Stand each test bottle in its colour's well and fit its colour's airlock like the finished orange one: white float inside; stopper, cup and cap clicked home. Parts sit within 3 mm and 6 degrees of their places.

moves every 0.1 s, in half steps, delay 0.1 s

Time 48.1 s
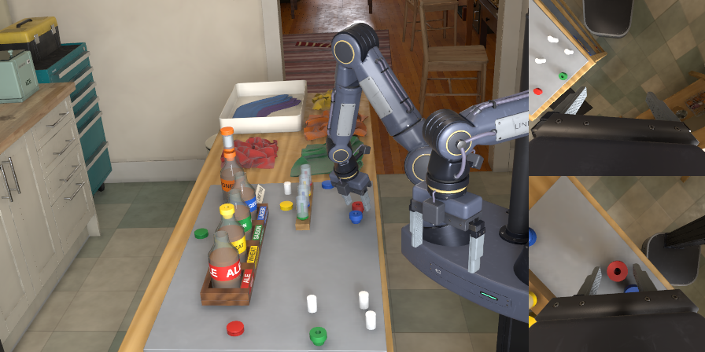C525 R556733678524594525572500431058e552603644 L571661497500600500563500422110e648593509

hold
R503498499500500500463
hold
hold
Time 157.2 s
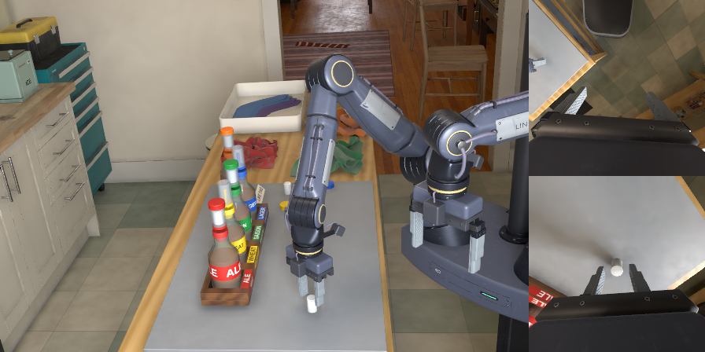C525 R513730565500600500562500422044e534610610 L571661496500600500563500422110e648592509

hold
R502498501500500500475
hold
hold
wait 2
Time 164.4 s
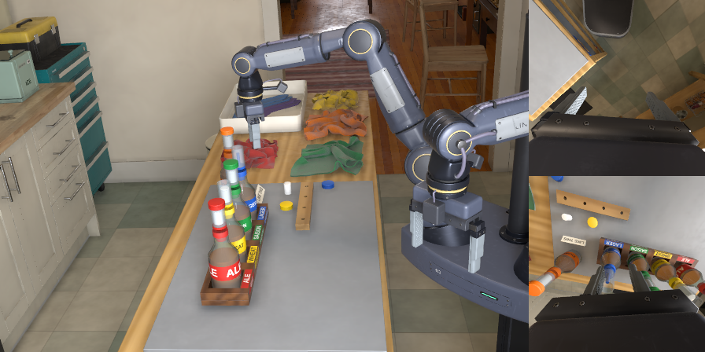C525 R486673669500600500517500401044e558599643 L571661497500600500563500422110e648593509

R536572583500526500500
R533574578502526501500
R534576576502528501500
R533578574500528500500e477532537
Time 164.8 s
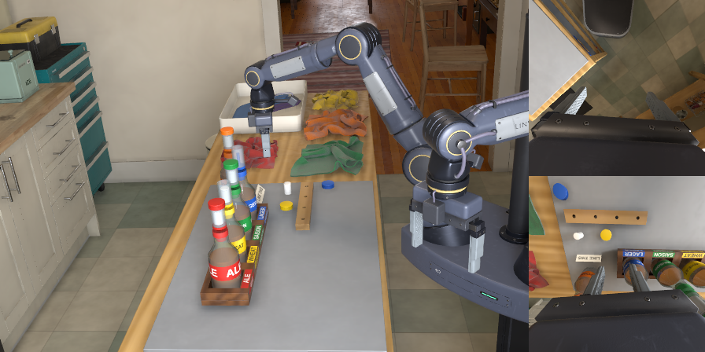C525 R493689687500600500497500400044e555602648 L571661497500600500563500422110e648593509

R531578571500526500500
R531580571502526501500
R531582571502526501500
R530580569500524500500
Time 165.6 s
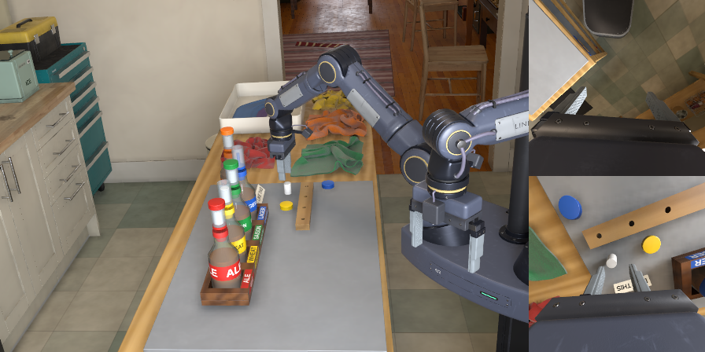C525 R504722717500600500464500407044e544621665 L571661497500600500563500422110e648593509

R501498503
hold
hold
R503498499
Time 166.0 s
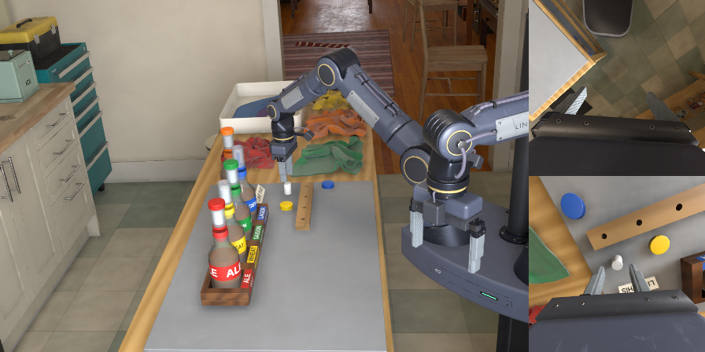C525 R505724718500600500463500407044e544622666 L571661497500600500563500422110e648593509

R503500499
R503514499
R503526499
R502528501
R502522501
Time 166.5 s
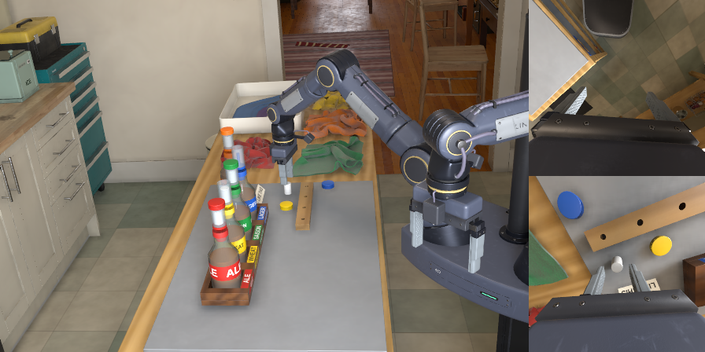C525 R505727718500600501463501407044e543623666 L571661497500600500563500422110e648593509

R503510499499500502500
hold
hold
R502498501500500500475
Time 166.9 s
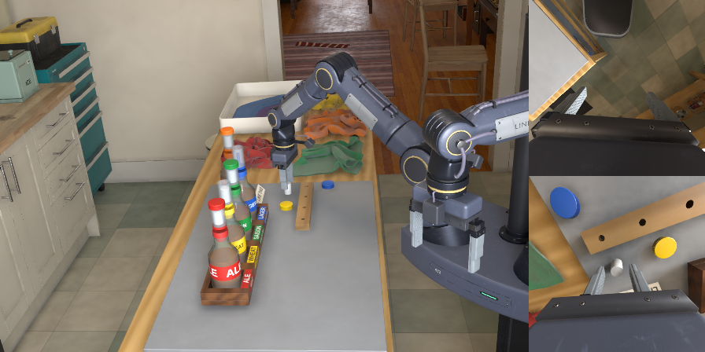C525 R505730718500600500463500407044e543625667 L571661497500600500563500422110e648593509

hold
hold
hold
hold
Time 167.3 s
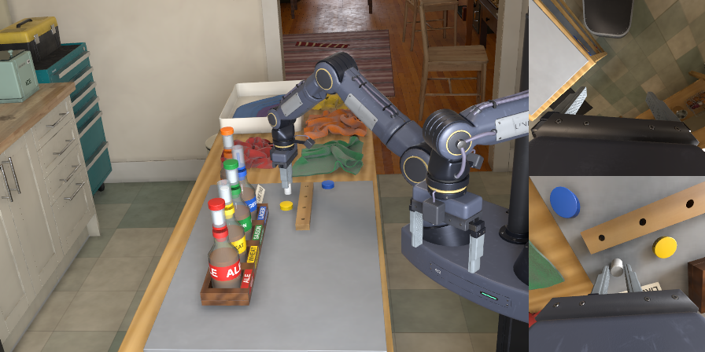C525 R505730718500600500463500407022e543625667 L571661497500600500563500422110e648593509

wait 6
R502498501
hold
hold
R501466496
R498434493
R490408484
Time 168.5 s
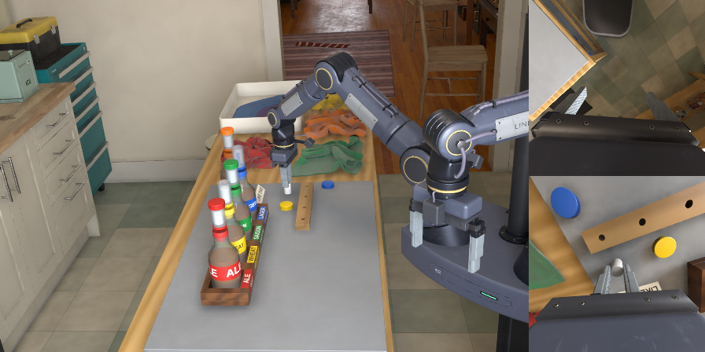C525 R504728718500600500463500407022e543624667 L571661497500600500563500422110e648593509

R485400476
R480398470
R476400463
R474406458
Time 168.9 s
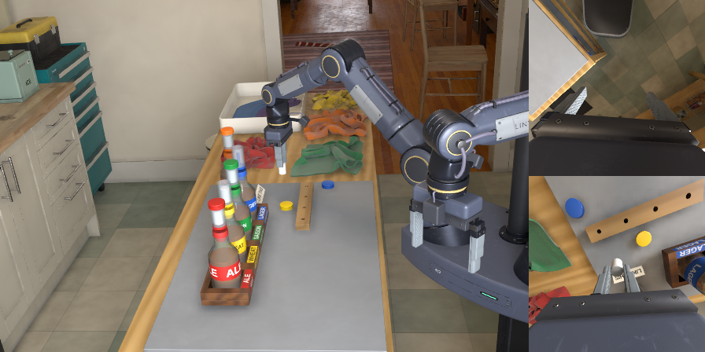C525 R501708714499600500463500407022e547614660 L571661497500600500563500422110e648593509

R469406454
R468410450
R465410446
R462418443
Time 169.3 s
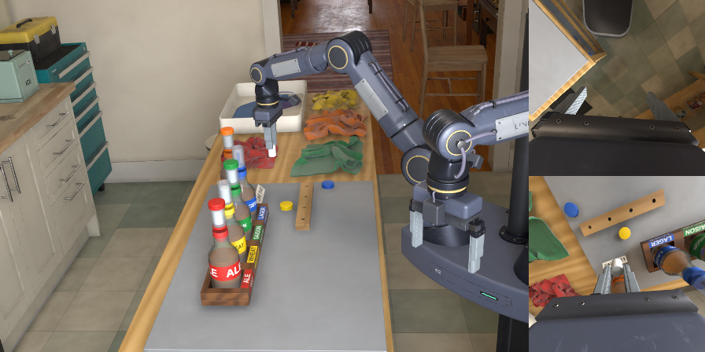C525 R494688704500600500463500407022e550608653 L571661497500600500563500422110e648593509

R459422438
R457428433
R453436430
R449452424
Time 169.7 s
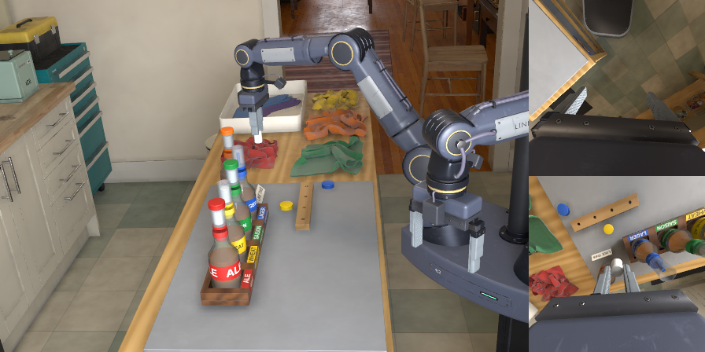C525 R485671691500600500463500407022e551605648 L571661497500600500563500422110e648593509

R446468419
R458488436
R469500452
R485502476
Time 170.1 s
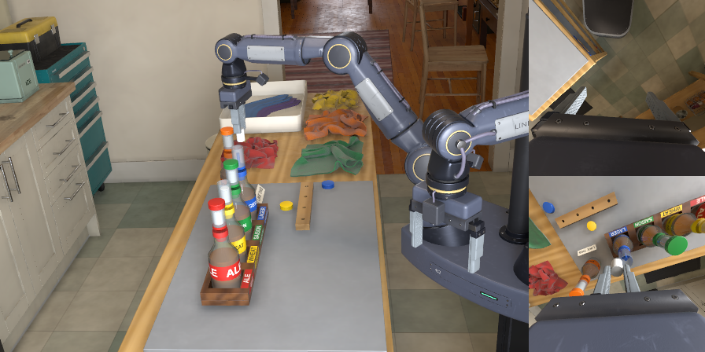C525 R474664675500600500463500407022e546606644 L571661497500600500563500422110e648593509

R497502491
hold
R503498499
hold
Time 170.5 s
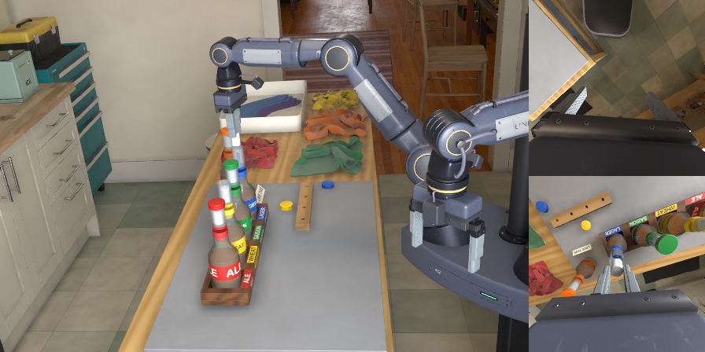C525 R471665672500600500463500407022e545607643 L571661497500600500563500422110e648593509

hold
R504518501
R504536501
R504542499
R504534499
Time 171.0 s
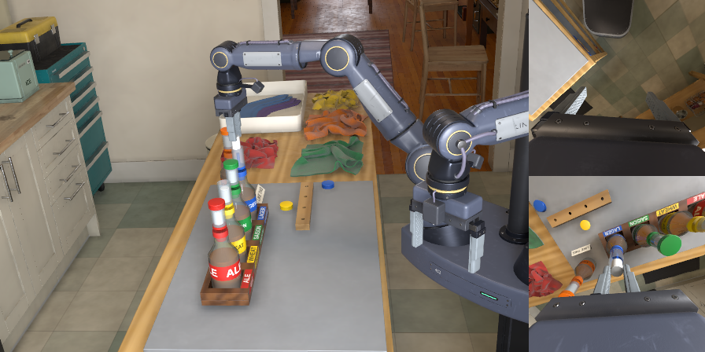C525 R471669672500600500463500407022e545607643 L571661497500600500563500422110e648593509

R504518499
hold
hold
hold
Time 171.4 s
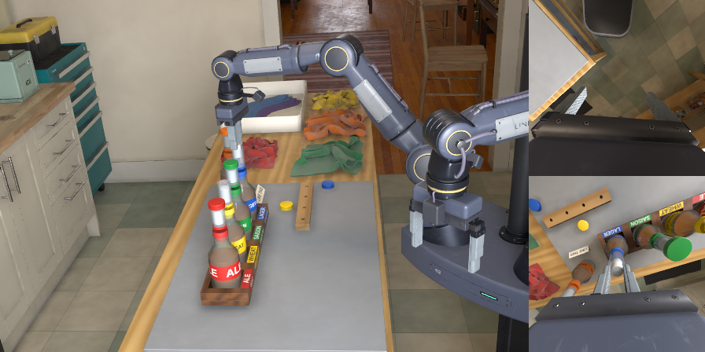C525 R471674672500600500463500407022e544607644 L571661497500600500563500422110e648593509

R504498501500500500524
hold
hold
hold
hold
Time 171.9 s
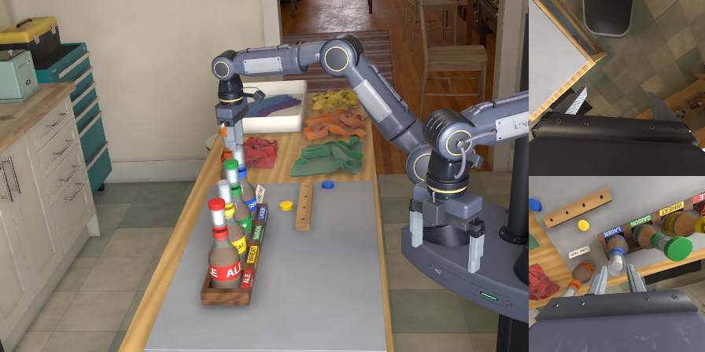C525 R471674672500600500463500407042e544607644 L571661497500600500563500422110e648593509

hold
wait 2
R516474509
R534454524500502500500
R559464545
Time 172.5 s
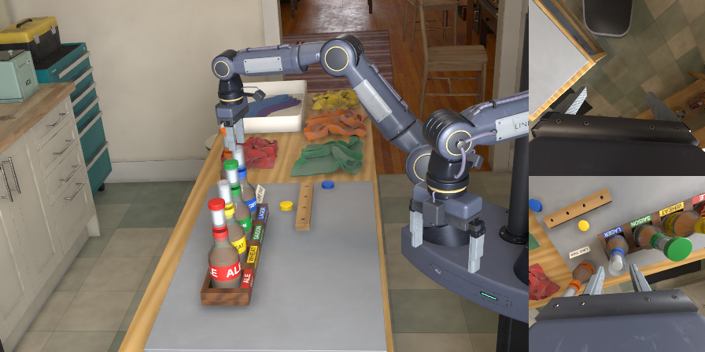C525 R472672672500600500463500407046e545607644 L571661497500600500563500422110e648593509

R579494560500504500505
R586522566498504499500
R584536565500504500508
R579548560500504500500
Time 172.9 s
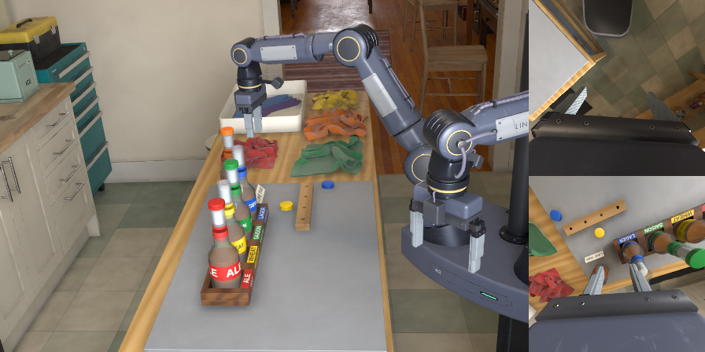C525 R487670684500600500461500408046e554602645 L571661497500600500563500422110e648593509

R576556557500504500510
R572562555500504500500
R572566555500504500503
R567570552500504500500
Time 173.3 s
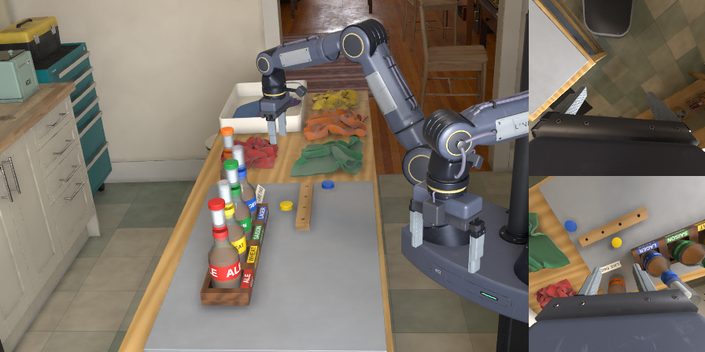C525 R503682697500600500458500409057e558600647 L571661497500600500563500422110e648593509

R566574549502504501500
R564576548502504501500e494518530
R562576548500504500500
R561580545500504500500
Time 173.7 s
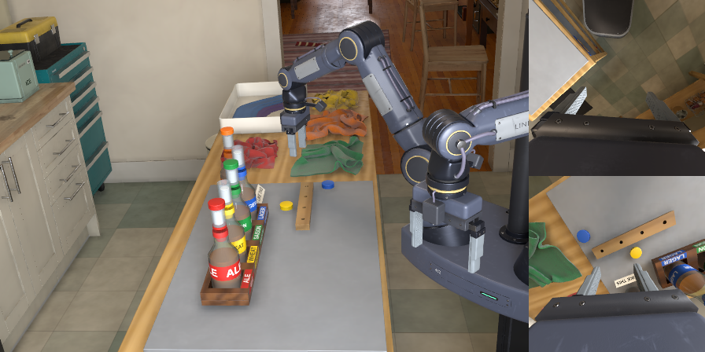C525 R516699708500600500456500410060e557603652 L571661497500600500563500422110e648593509

R558580542500504500500
R559582545502504501500
R557582544502504501500
R553574538500504500500
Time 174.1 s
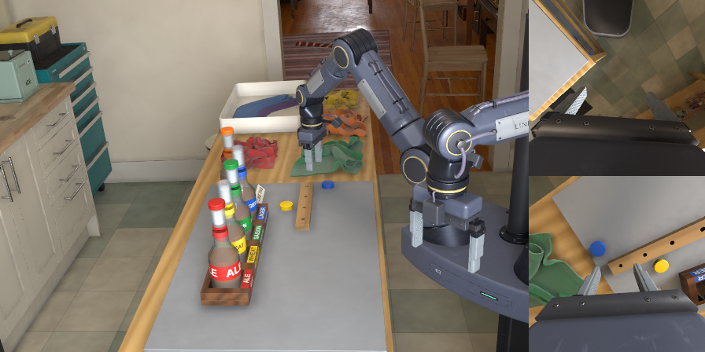C525 R528716718500600500453500412060e554610661 L571661497500600500563500422110e648593509

R543558531
R528534518
R511510506
R502500501
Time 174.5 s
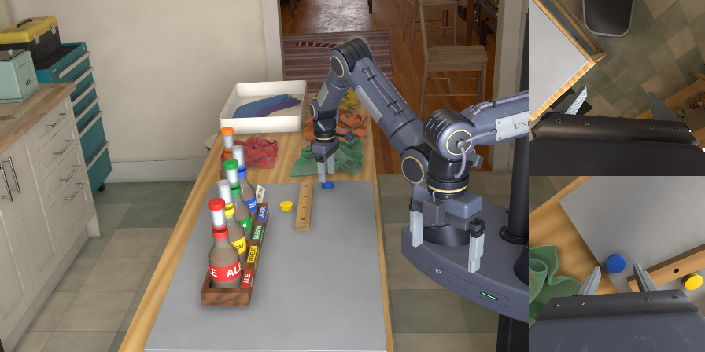C525 R537730724500600499451499413060e553618669 L571661497500600500563500422110e648593509

R502498501
hold
hold
R503514499
R501530498
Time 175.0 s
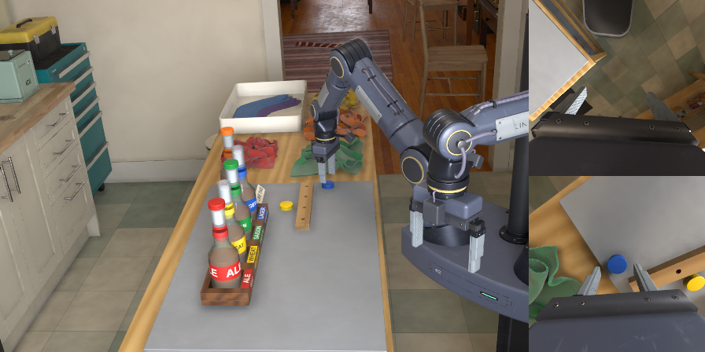C525 R537730725500600500451500413060e553618669 L571661497500600500563500422110e648593509

R501536498
R502526501
R503514499
R503502499
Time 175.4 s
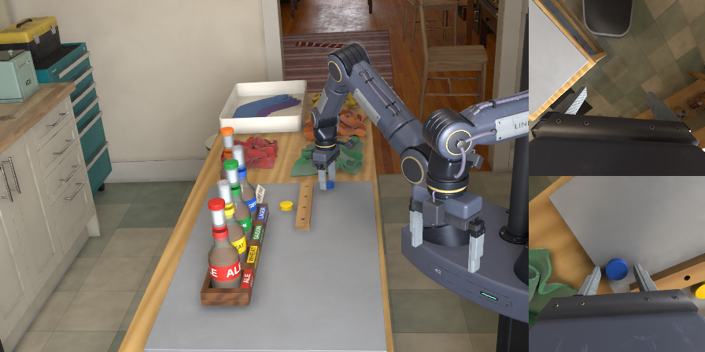C525 R537736725500600500451500413060e552622672 L571661497500600500563500422110e648593509

hold
R502498501502500501463
hold
hold
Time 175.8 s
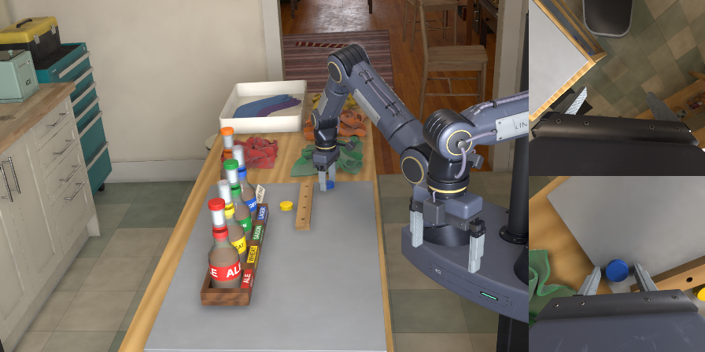C525 R537737725500600500451500413060e552622672 L571661497500600500563500422110e648593509

hold
hold
R503498499
hold
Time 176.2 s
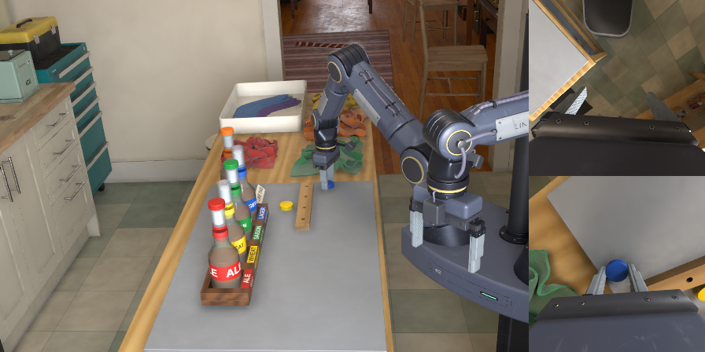C525 R537737725500600500451500413039e551622672 L571661497500600500563500422110e648593509

hold
R496468494
R489438490
R478418478
R466412468
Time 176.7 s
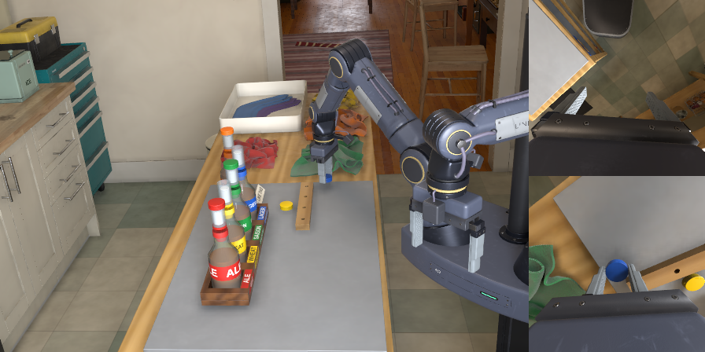C525 R535729723500600501451500413039e552618669 L571661497500600500563500422110e648593509

R456410462
R452416461
R449416458
R447418455
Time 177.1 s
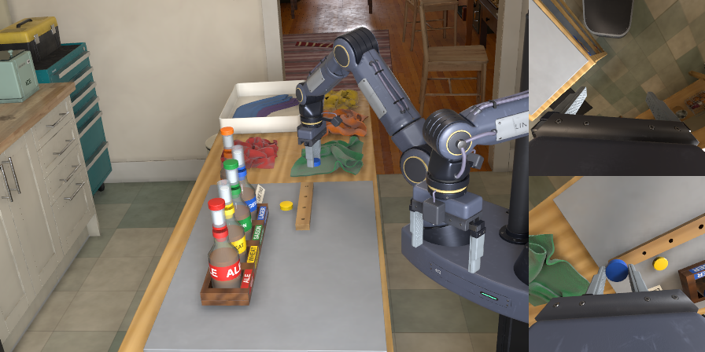C525 R525710715500600501451500413039e555608658 L571661497500600500563500422110e648593509

R447422455
R447422455
R446424453
R442422452
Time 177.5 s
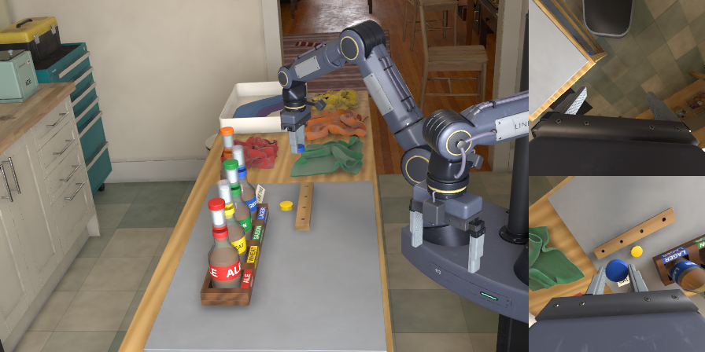C525 R513693705500600501451500413039e558602650 L571661497500600500563500422110e648593509

R440426451
R440432451
R439436448
R435438443
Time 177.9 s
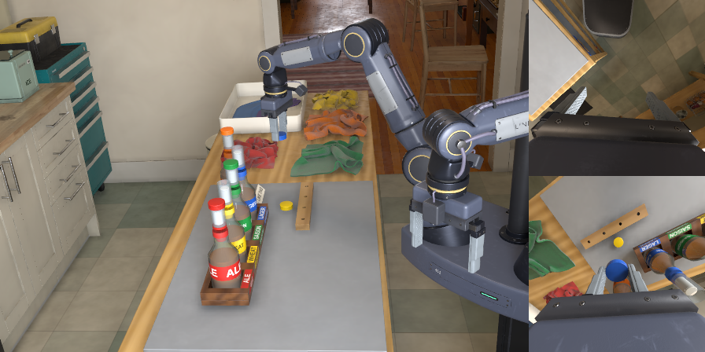C525 R500678695500600501451500413039e559600646 L571661497500600500563500422110e648593509

R429452441
R424468437
R424490437
R426504438
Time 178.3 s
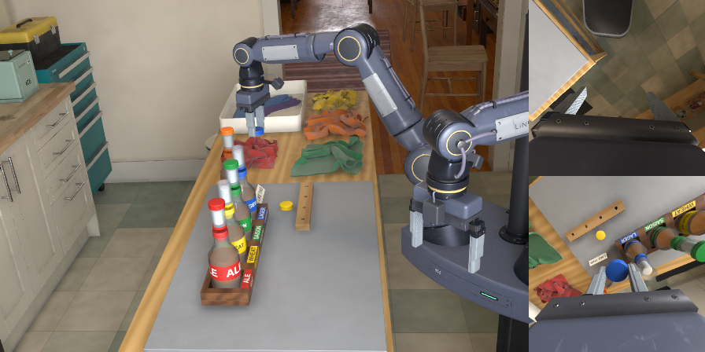C525 R484669682500600501451500413039e554602645 L571661497500600500563500422110e648593509

R441512449
R459510465
R481506481
R494502492
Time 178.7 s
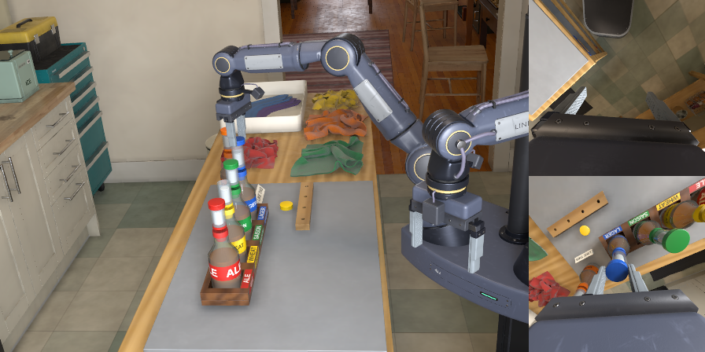C525 R472671672500600501451500413039e545607643 L571661497500600500563500422110e648593509

hold
hold
hold
R504502499
R504508499
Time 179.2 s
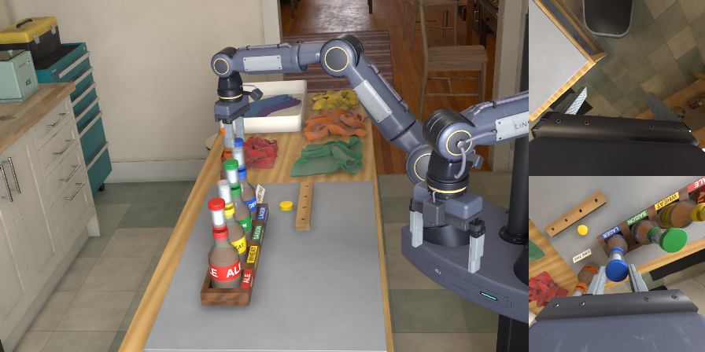C525 R471672672500600500451500413039e544607643 L571661497500600500563500422110e648593509

R504512501
R502512501
R503508499498500499500
hold
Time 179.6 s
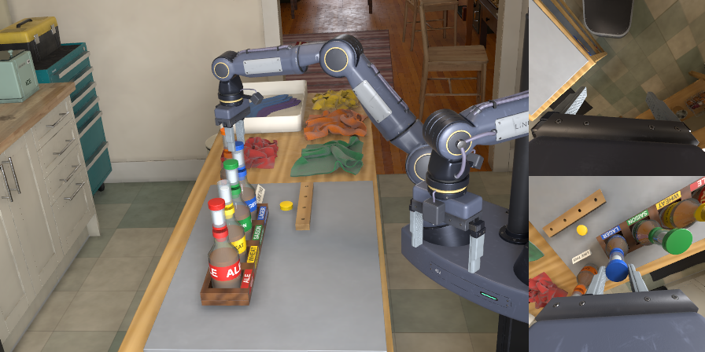C525 R471675672500600500451500413039e544607643 L571661497500600500563500422110e648593509

hold
hold
R504506501
R502514501
R502518501
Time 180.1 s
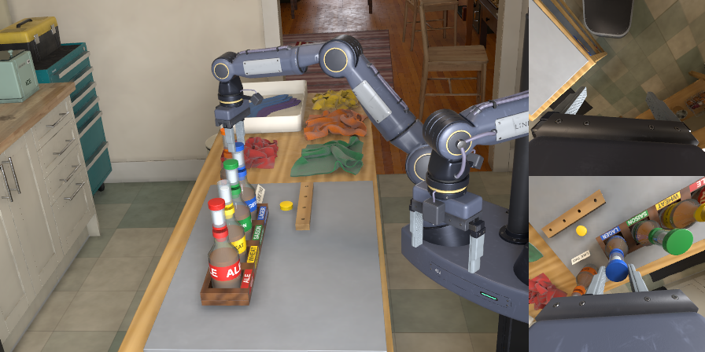C525 R471675672500600500451500413039e544608643 L571661497500600500563500422110e648593509

R502524501e498504508
R502526501
hold
hold
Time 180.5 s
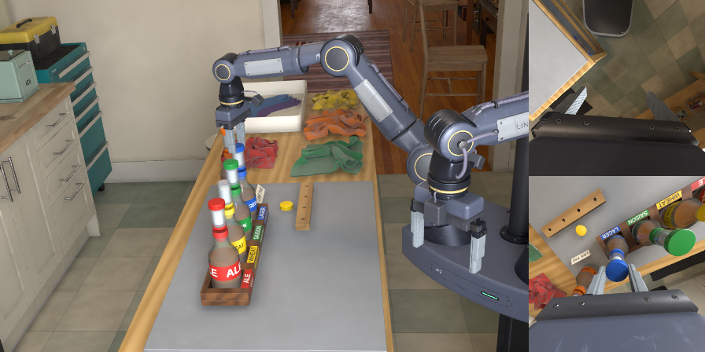C525 R472676672499600500451500413039e544607644 L571661496500600500563500422110e648592509

R502510501
R503498499
R503494499
hold
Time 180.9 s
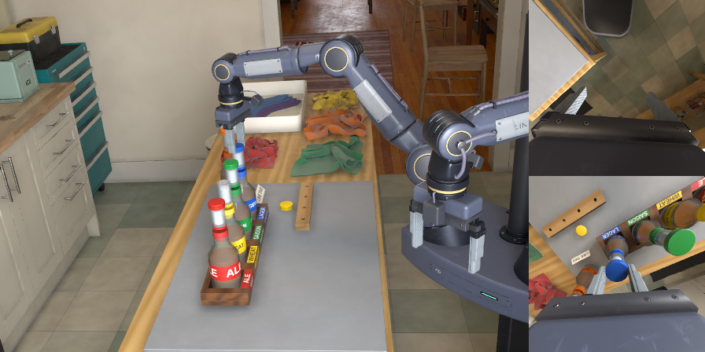C525 R471676672500600500451500413039e544608644 L571661497500600500563500422110e648593509

hold
hold
hold
R503496499500500500521
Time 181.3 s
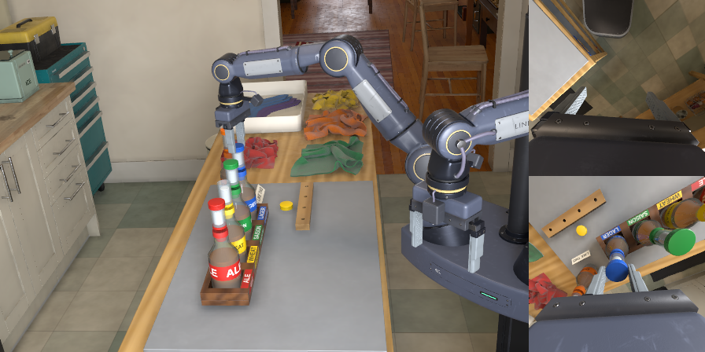C525 R471676672500600500451500413039e544607644 L571661497500600500563500422110e648592509

R503498499
hold
hold
hold
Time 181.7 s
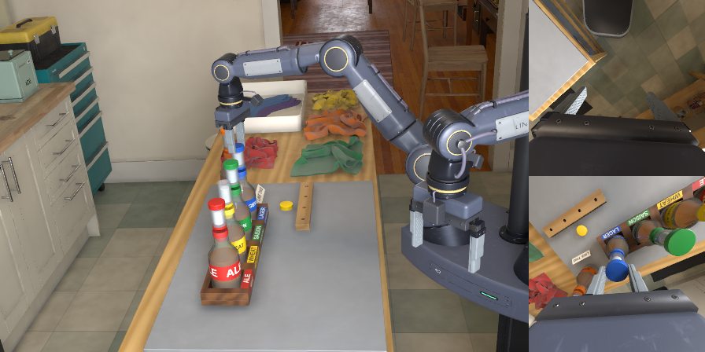C525 R471676672500600501451501413043e544607644 L571661497500600500563500422110e648592509

R504500499
hold
hold
hold
R506468502
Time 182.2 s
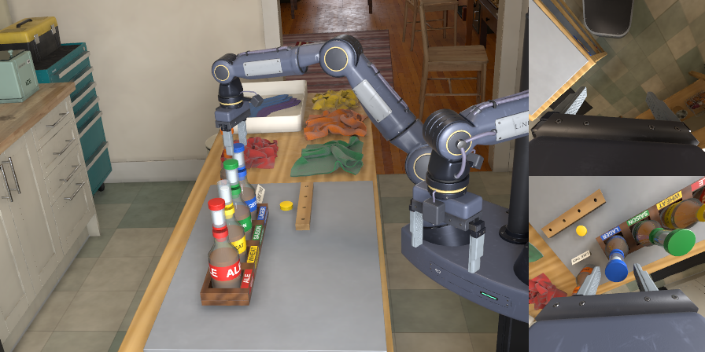C525 R471676671500600500451500413060e544607644 L571661497500600500563500422110e648592509

R513438506
R533432521499498502500
R555450537500496500500
R569490548500496500500
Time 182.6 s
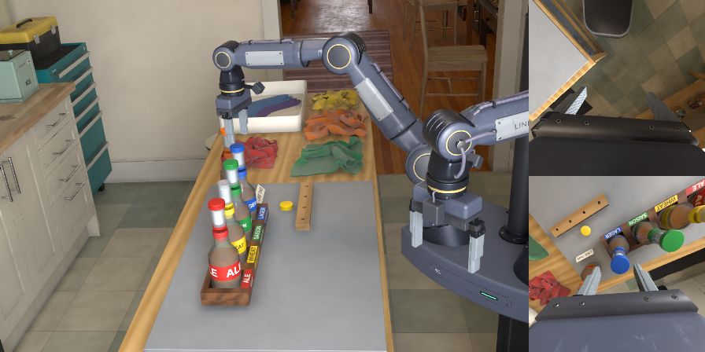C525 R474667674500600500452500412060e547605644 L571661497500600500563500422110e648592509

R569534548500494500500
R562566541
R553580536500496500500
R543588529500496500500
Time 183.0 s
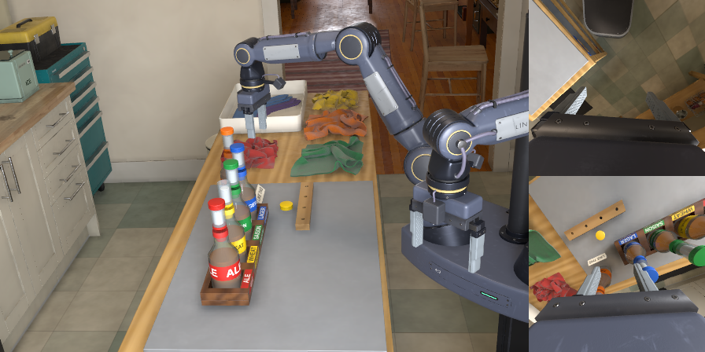C525 R488672684500600500455500411060e555601645 L571661497500600500563500422110e648592509

R538592525500494500500
R534596519
R528598518500496500500
R523600514500496500500
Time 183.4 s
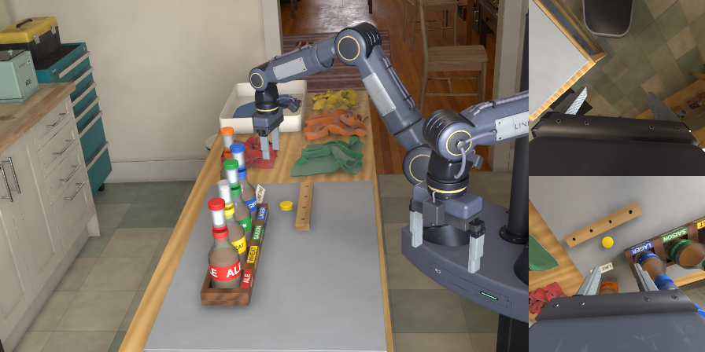C525 R496692689500600500458500409060e554602647 L571661497500600500563500422110e648592509

R521600513500494500500
R520602511
R518596510502496501500
R518586510
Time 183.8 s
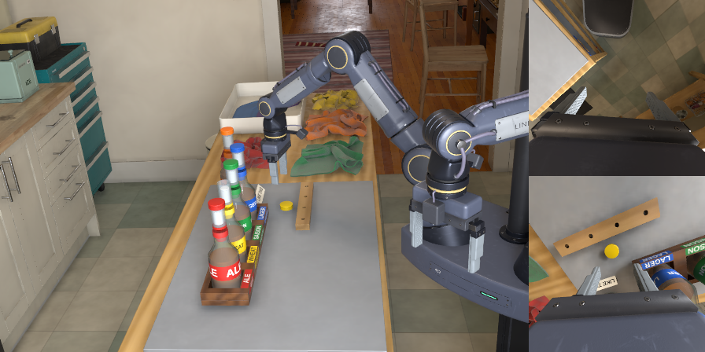C525 R500714692500600499461500408060e548609652 L571661497500600500563500422110e648592509

R518568510499498502500
R513540506
R508516502
hold
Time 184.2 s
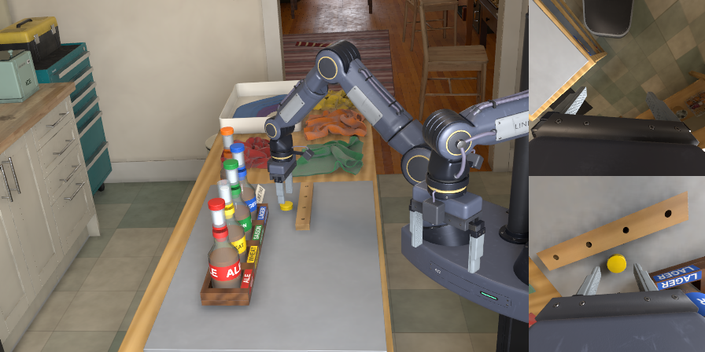C525 R503729694500600499463499407060e543615656 L571661497500600500563500422110e648592509

hold
hold
R503514499
R503530499
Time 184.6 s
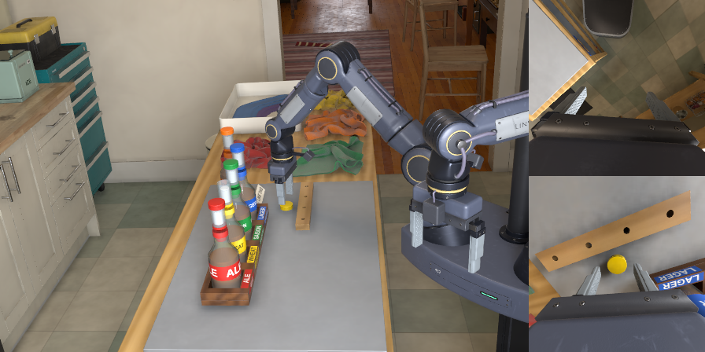C525 R503730694500600500463500407060e543615656 L571661497500600500563500422110e648592509

R502534501501498498500e489520513
R502526501
R503514499
hold
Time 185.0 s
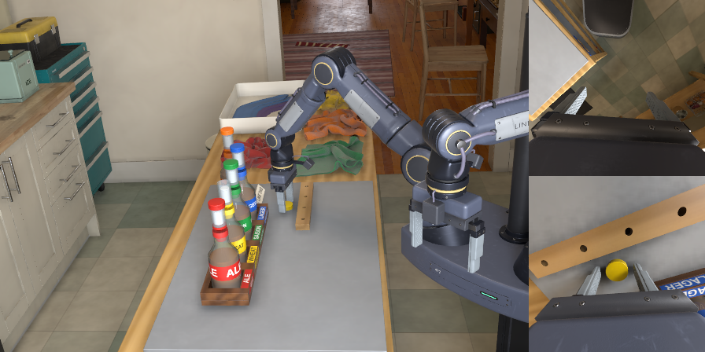C525 R503737694501600500463500407060e541619659 L571661497500600500563500422110e648592509

hold
R502498501501500503463
hold
R504498499500500500500
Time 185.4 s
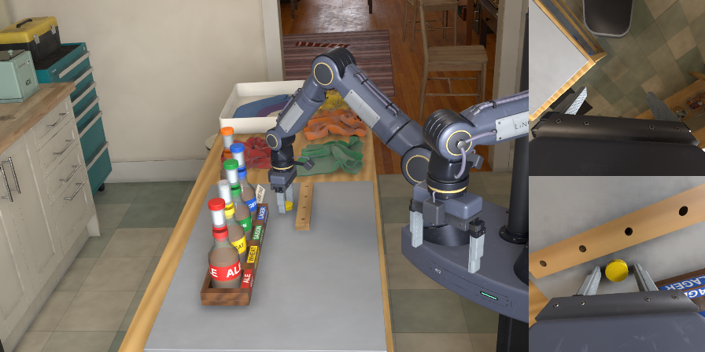C525 R502737694500600500463500407060e541619659 L571661497500600500563500422110e648592509

hold
hold
R502498501
hold
